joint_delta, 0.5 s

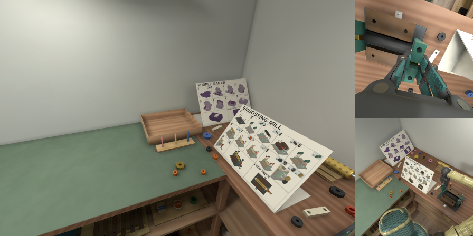R joints 127 57 61 118 109 85 -89, 630 -272 172, -2 0 -100, 60 80 -1, 22. Torso joints 594. Base. Camera 127 49 597, 74 48 -47, 55 -84 0

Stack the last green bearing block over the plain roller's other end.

R457510486521448455514488 T501 B500500500
